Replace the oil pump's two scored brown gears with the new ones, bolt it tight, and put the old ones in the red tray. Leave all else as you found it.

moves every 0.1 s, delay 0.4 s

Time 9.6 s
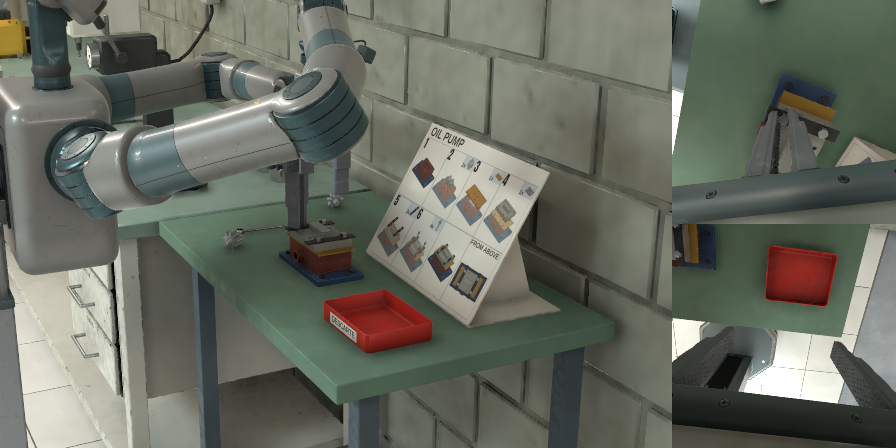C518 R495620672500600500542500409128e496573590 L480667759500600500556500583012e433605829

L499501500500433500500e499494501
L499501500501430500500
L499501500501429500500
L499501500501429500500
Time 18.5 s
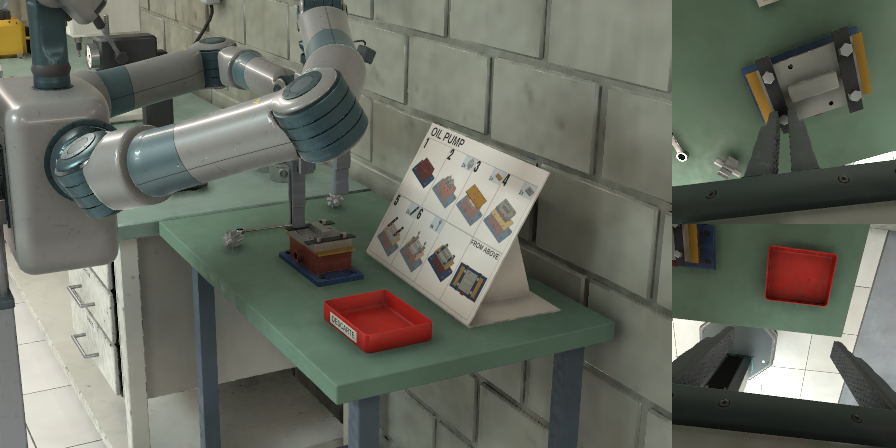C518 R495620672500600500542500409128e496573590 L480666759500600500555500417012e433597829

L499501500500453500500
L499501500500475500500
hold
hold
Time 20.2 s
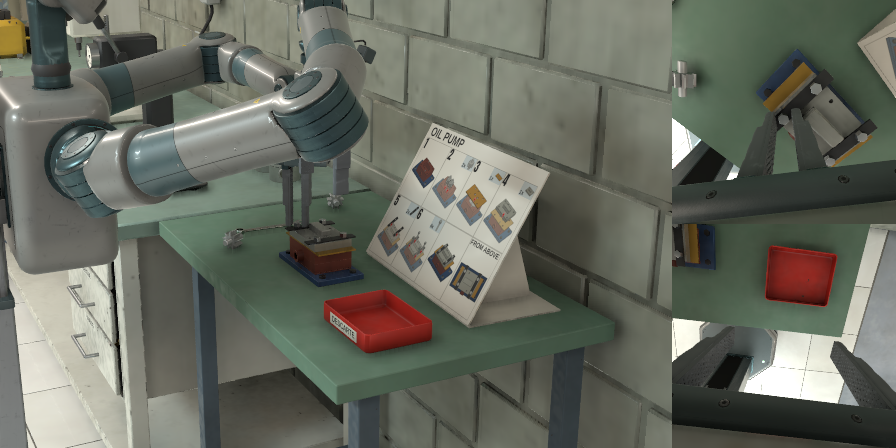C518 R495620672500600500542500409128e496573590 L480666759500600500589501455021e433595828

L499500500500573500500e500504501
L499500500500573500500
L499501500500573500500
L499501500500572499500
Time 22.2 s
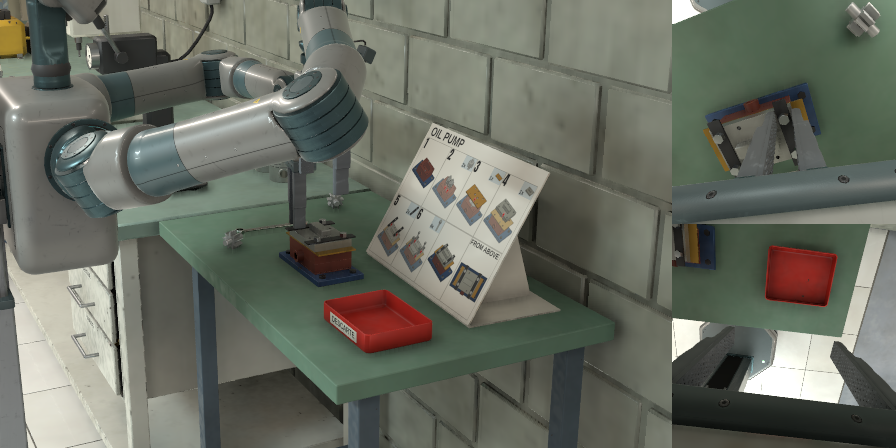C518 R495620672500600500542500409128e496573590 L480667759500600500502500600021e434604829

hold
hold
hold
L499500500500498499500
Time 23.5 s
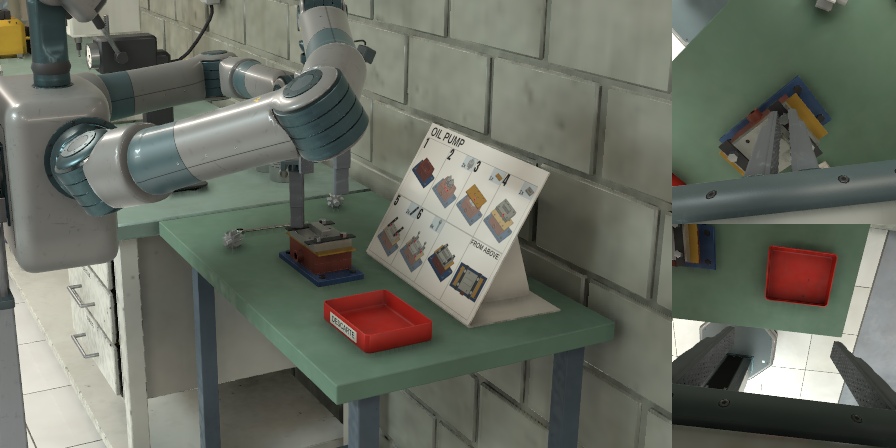C518 R495620672500600500542500409128e496573590 L481667759500600500476500597012e433604829

L499500500500430500500e501494498
L499500500500430500500
L499500500500429500500
L499500500500429500500
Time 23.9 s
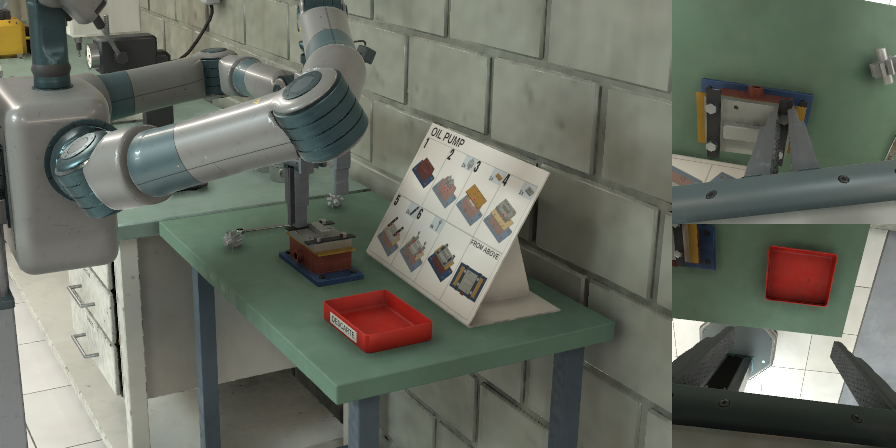C518 R495620672500600500542500409128e496573590 L480667759500600500412500548012e433602829

L499500500500429500500e501493498
L499500500500429500500
L499500500500429500500
L499500500500429500500
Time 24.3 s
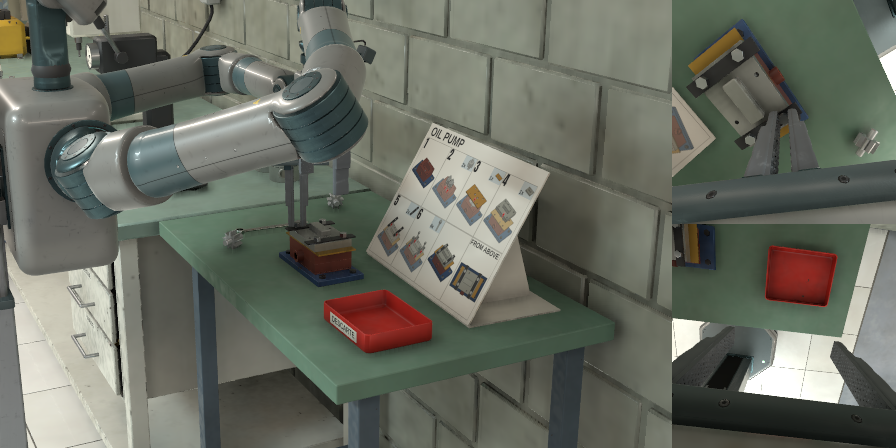C518 R495620672500600500542500409128e496574590 L480666759500600500405500468012e433601829

L499500500500430500500e500492499
L499500500500430500500
L499500500500430500500
L499500500500429500500
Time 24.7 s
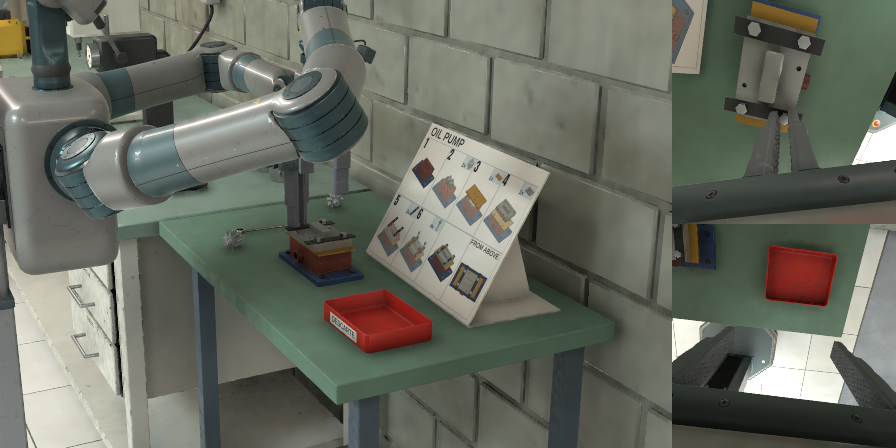C518 R495620672500600500542500409128e496573590 L480666759500600500460500408012e433599829

L499500500500429500500
L499500500500429500500e499493500
L499500500500429500500
L499500500500430500500
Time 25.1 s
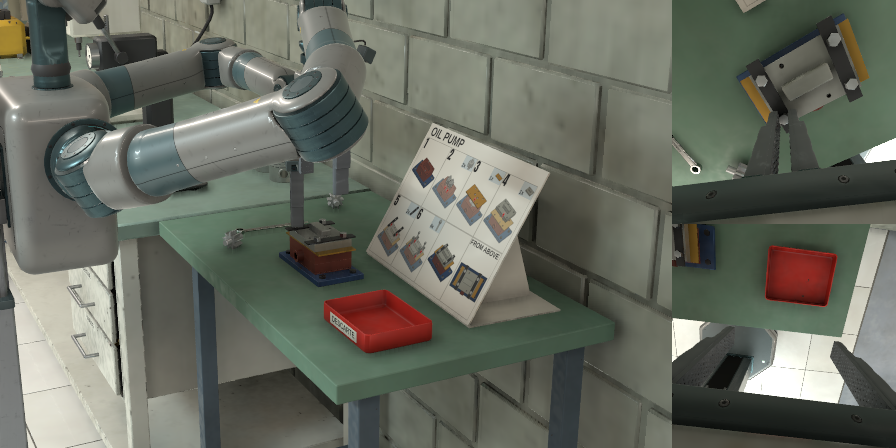C518 R495620672500600500542500409128e496573590 L480666759500600500531500405012e433597829

L499500500500446500500
L499500500500469500500
Le500495499
L499500500500497500500
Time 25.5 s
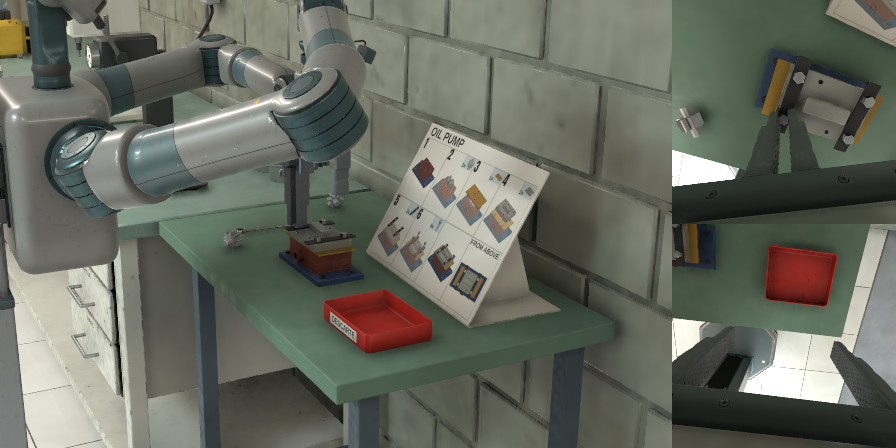C518 R495620672500600500542500409128e496573590 L480666759500600500591500459012e433595829

hold
hold
L499500500500500500510
L499500500500500500509
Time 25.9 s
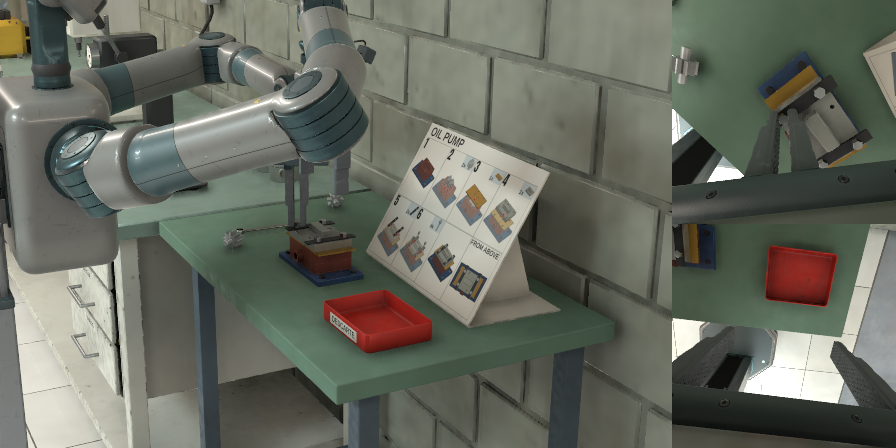C518 R495620672500600500542500409128e496573590 L480666759500600500600500496012e433593828

L499501500
hold
L499501501500507500500
L499501500500529500500
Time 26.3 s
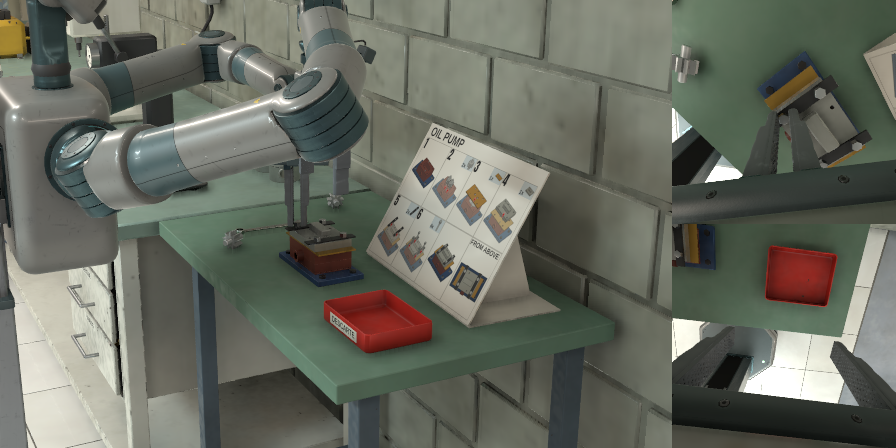C518 R495620672500600500542500409128e496573590 L480666759500600500600500496021e433593828

L499500500500551500500
L499501500500566500500
L499500500500571500500e501505500
L499501500500572500500
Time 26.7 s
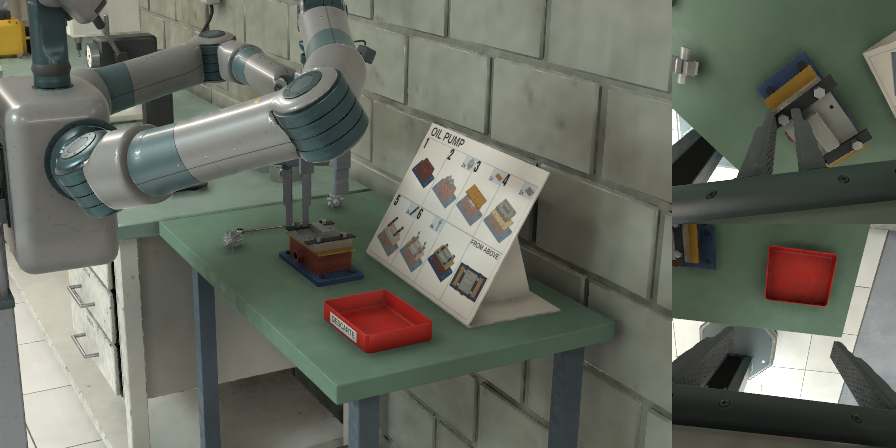C518 R495620672500600500542500409128e496573590 L481666759500600500599500487021e433594828

L498501500500573500500
L498501500500573500500
L499500500499573500500e499504502
L499500501499573500500
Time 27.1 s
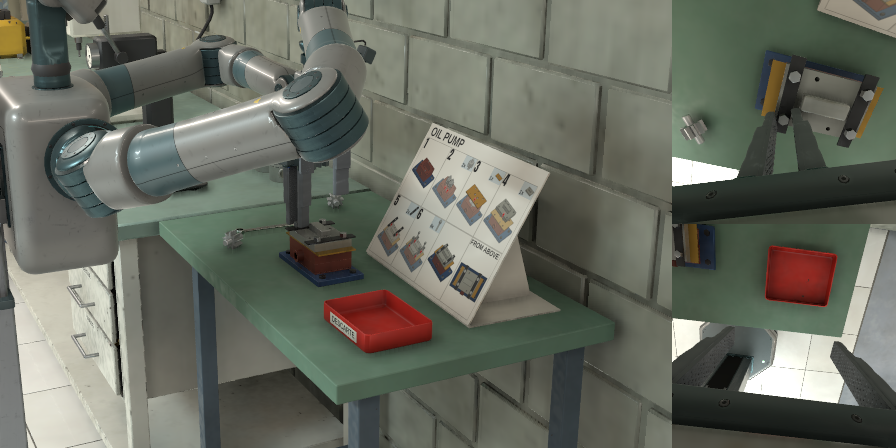C518 R495620672500600500542500409128e496573590 L481666759499600500560500420021e433596829

L499501500500573500500
L499501500500573499500
L499501500500572499500
L499500500500572499500e500503500
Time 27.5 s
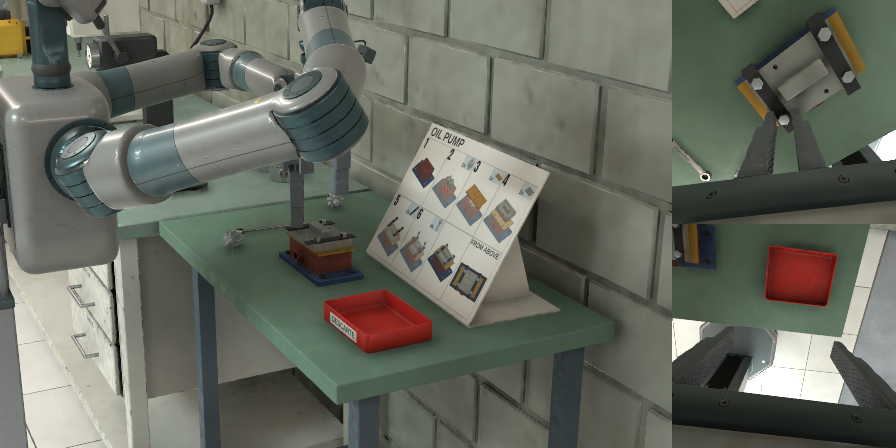C518 R495620672500600500542500409128e496573590 L480666759499600500468500405021e433598829

L499501500500572500500
L499500500500573500500
L499500500500573500500
L499500500500573499500e500502500
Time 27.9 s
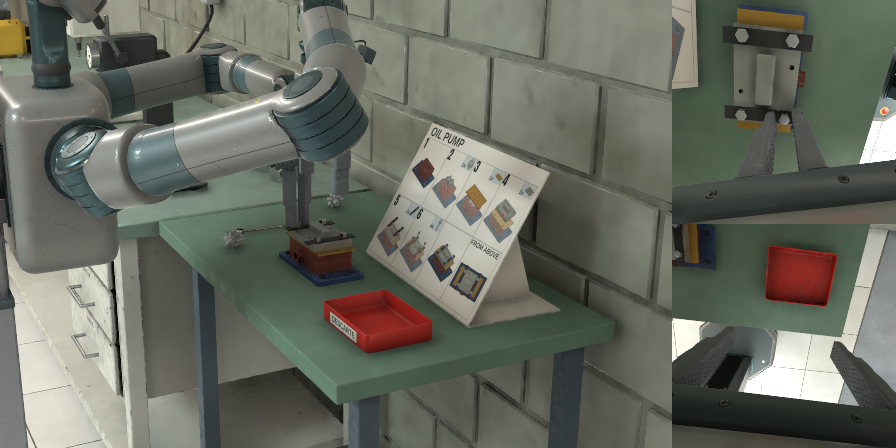C518 R495620672500600500542500409128e496573590 L480666759500600500412500452021e433600829

L499501500500573499500
L499501500500573499500
L499501500500573500500
L499501500500572500500e501503499
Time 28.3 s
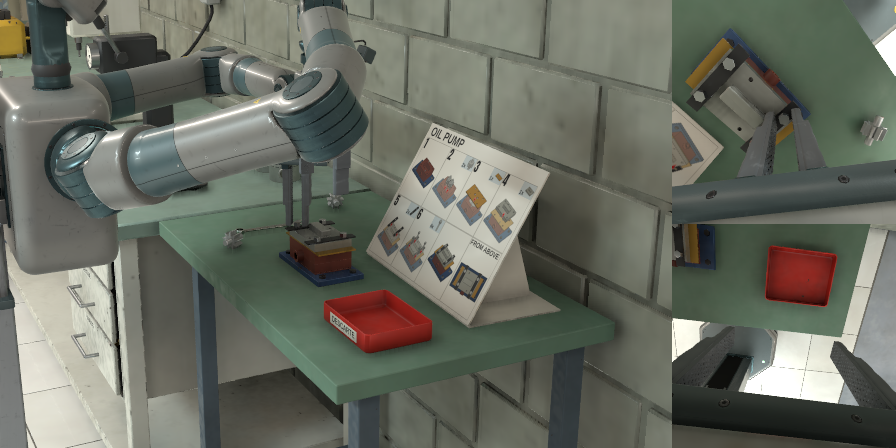C518 R495620672500600500542500409128e496573590 L480666759500600500406500535021e433602829

L499500500500572500500
L499500500500571500500
L499500500500565500500
L499501500500554500500
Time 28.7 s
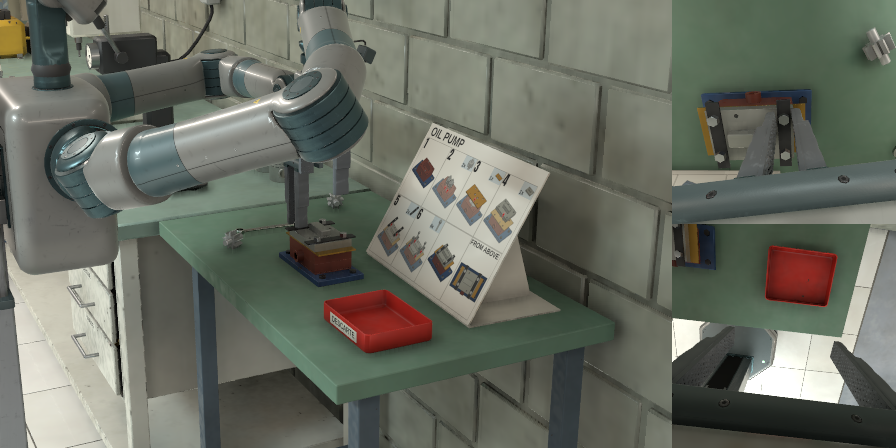C518 R495620672500600500542500409128e496573590 L481666759500600500475500597021e433603829

L499501500500535500500
L499501500500517500479
hold
hold
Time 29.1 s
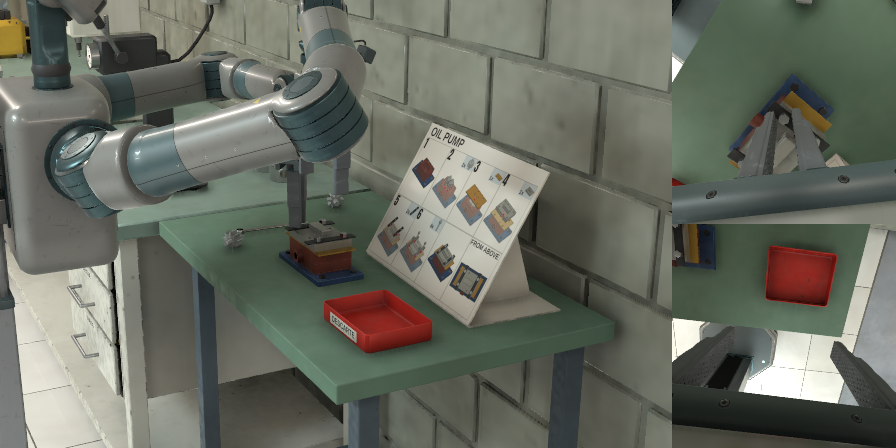C518 R495620672500600500542500409128e496573590 L481666759500600500540500591021e434605829

hold
L499500500499495500500e498496502
L499500500500475500500
L499500500500452500500
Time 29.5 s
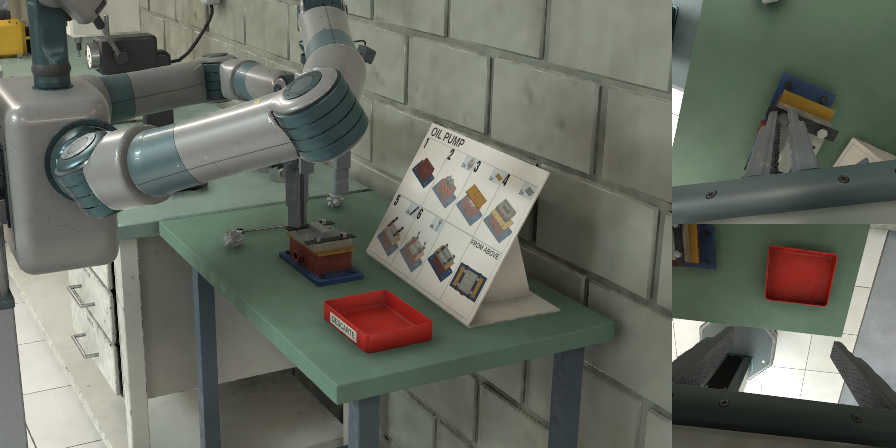C518 R495620672500600500542500409128e496573590 L480666759500600500554500584012e434605829

L499500500500436500500
L499500500500431500500
L499500500500430500500e499494501
L499500500500430500500
L499500500501429500500
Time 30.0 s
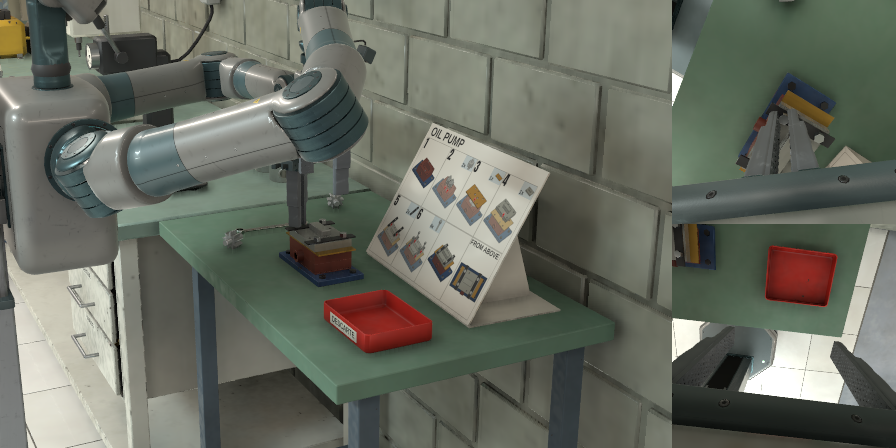C518 R495620672500600500542500409128e496573590 L480666759500600500513500599012e433604829

L499500500501429500500
L499500500500429500500e500493499
L499500500500430500500
L499500500500430500500
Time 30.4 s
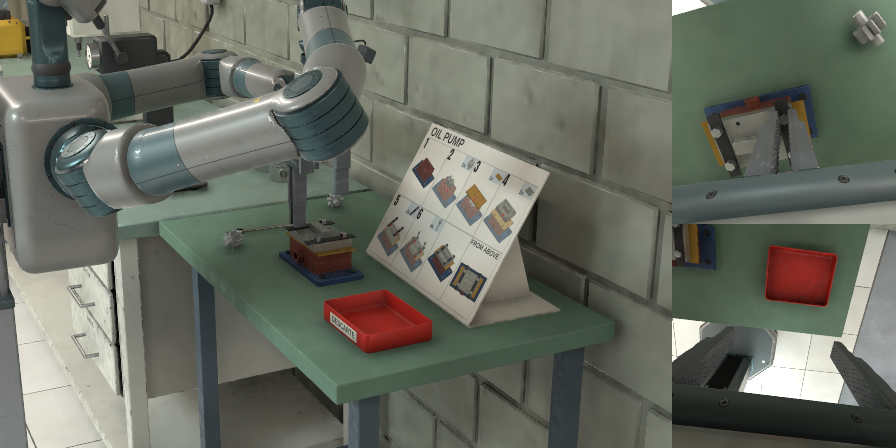C518 R495620672500600500542500409128e496573590 L480666759500600500444500583012e433602829

L499500500500430500500
L499500500500429500500
L499500500500429500500e500493499
L499500500500429500500
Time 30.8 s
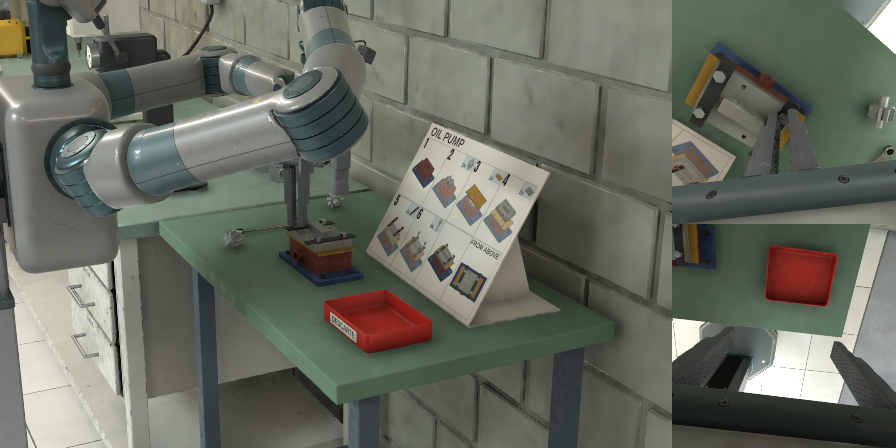C518 R495620672500600500542500409128e496573590 L480666759500600500401500515012e433601829

L499500500500429500500
L499500500500430500500
L499500500500430500500
L499500500500430500500e500493499
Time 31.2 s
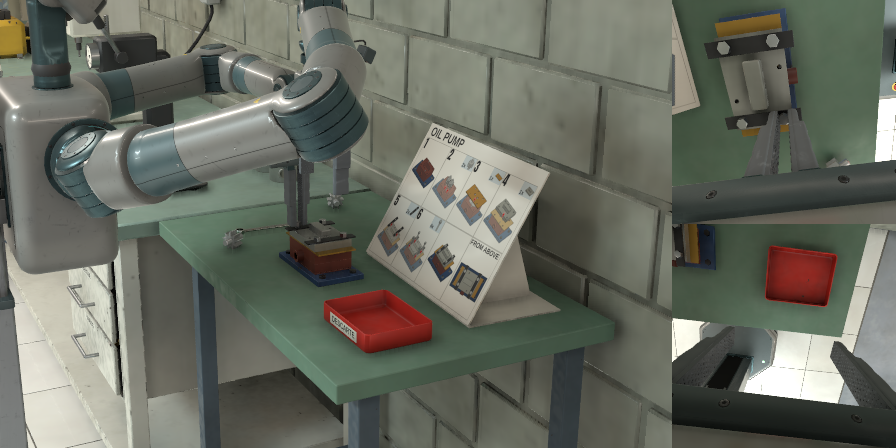C518 R495620672500600500542500409128e496573590 L480666759500600500429500429012e433599829

L499500500500429500500
L499500500500429500500
L499500500500429500500e499492500
L499500500500429500500
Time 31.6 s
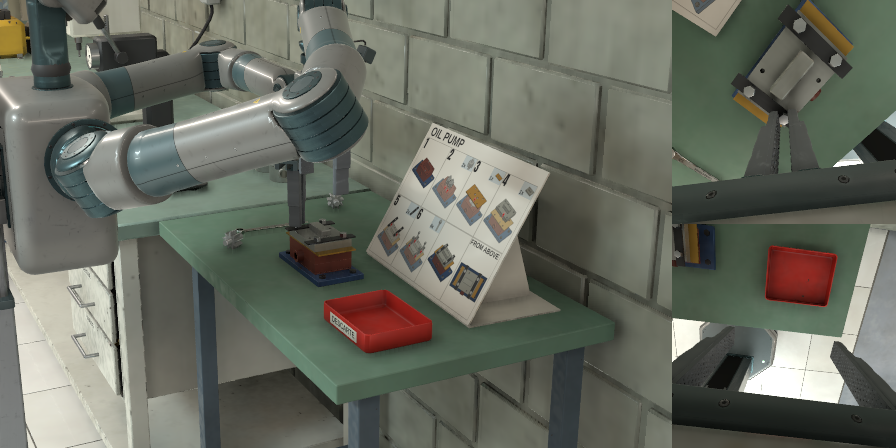C518 R495620672500600500542500409128e496573590 L480666759500600500494500400012e433598829

L499500500500429500500
L499500500500432500500
L499500500500450500500e499493500
hold
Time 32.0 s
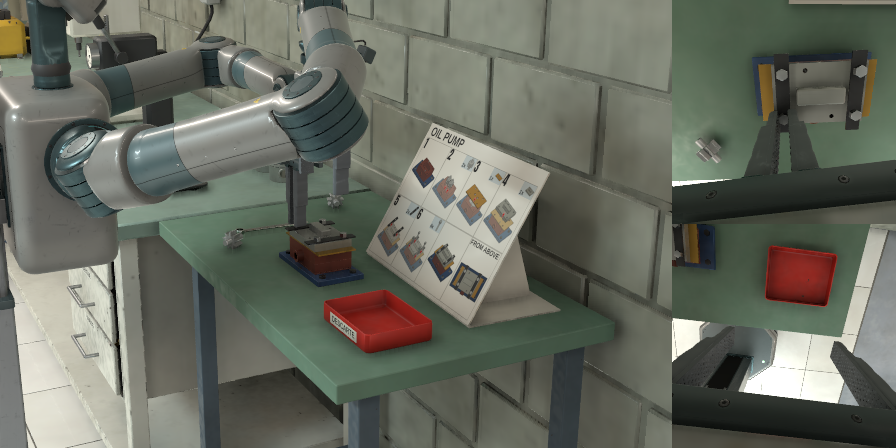C518 R495620672500600500542500409128e496573590 L480666759500600500570500429012e433595829

hold
hold
hold
L499501500500500500510
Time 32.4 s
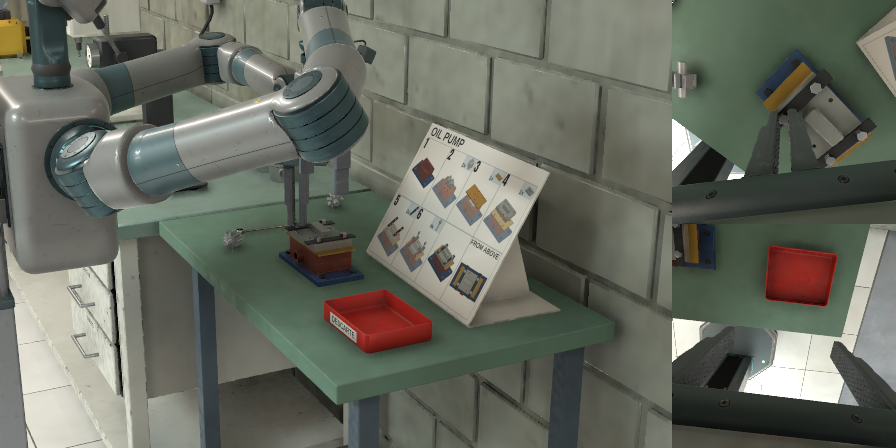C518 R495620672500600500542500409128e496573590 L480666759500600500600500494012e433593829

L499501500500500500509
hold
hold
L499500500500502500500
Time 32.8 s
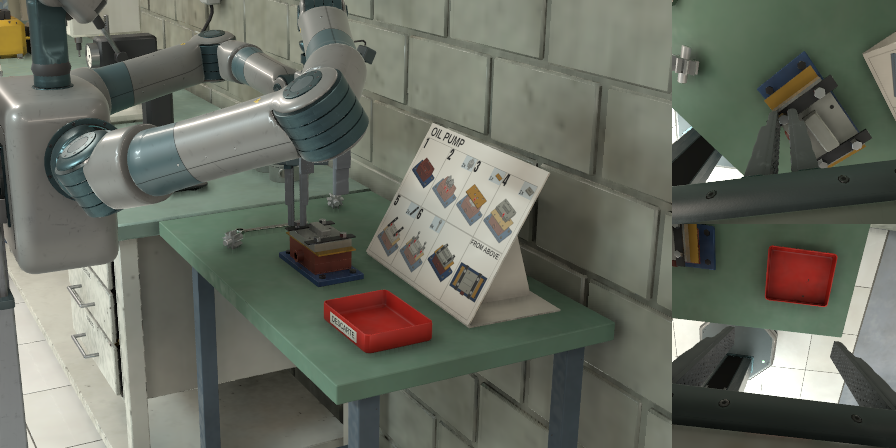C518 R495620672500600500542500409128e496573590 L480666759500600500600500496016e433593829

L499500500500521500500
L499500500500544500500
L499501501500563500500
L499501501500571500500e500506501
L499501500500573500500
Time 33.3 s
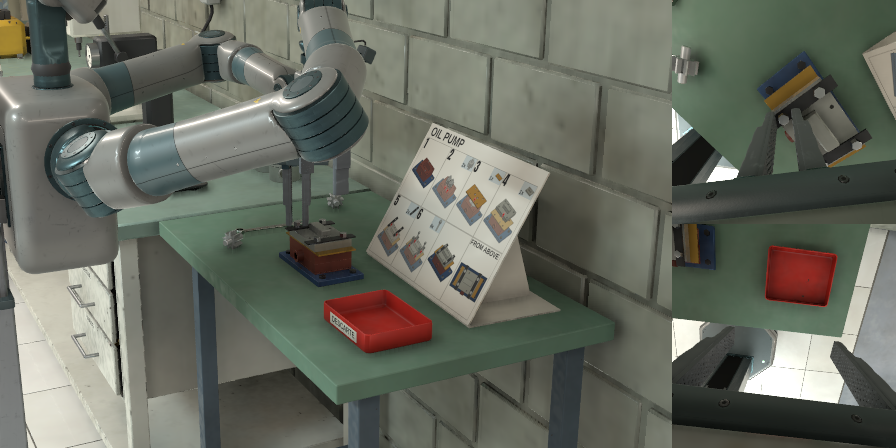C518 R495620672500600500542500409128e496573590 L480666759500600500599500484021e433593828

L499501500500573500500
L499500499500573500500
L499500500500572500500e500504501
L499500500500572500500
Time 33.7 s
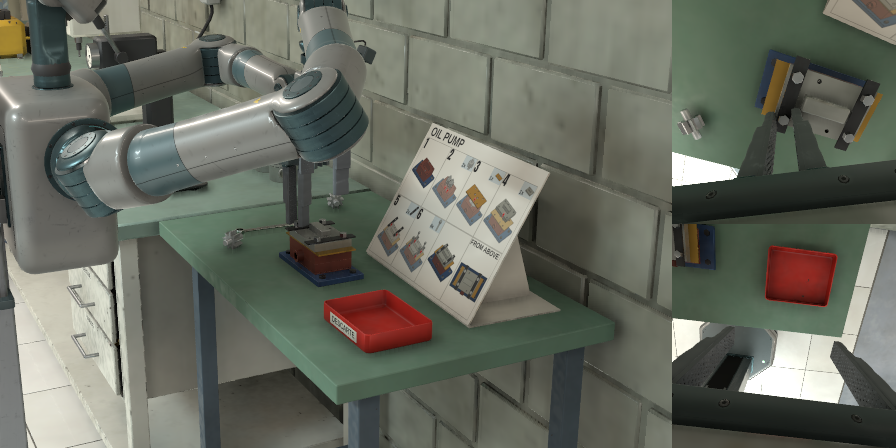C518 R495620672500600500542500409128e496573590 L480666759500600500556500417021e433596829

L498501500500572500500
L498501500500573500500
L499501500500573500500e500505501
L499500501500573500500
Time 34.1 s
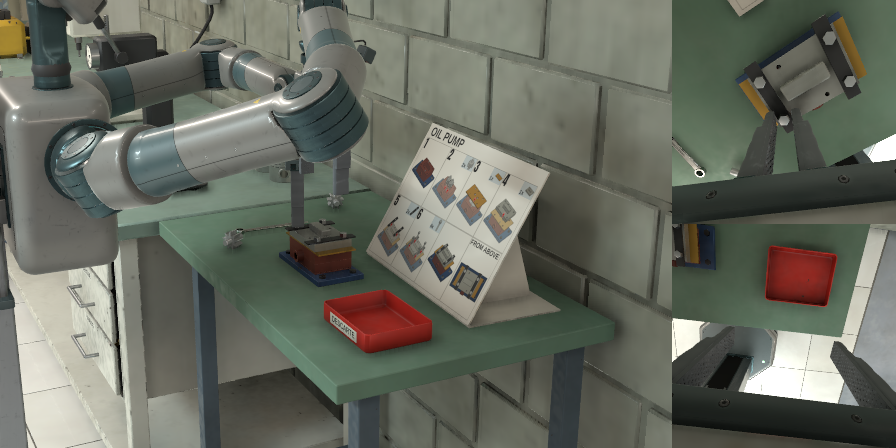C518 R495620672500600500542500409128e496573590 L481666759500600500485500401021e433598829

L499500500500573499500
L499501500500573499500
L499501500500573499500e500502500
L499501500500572500500
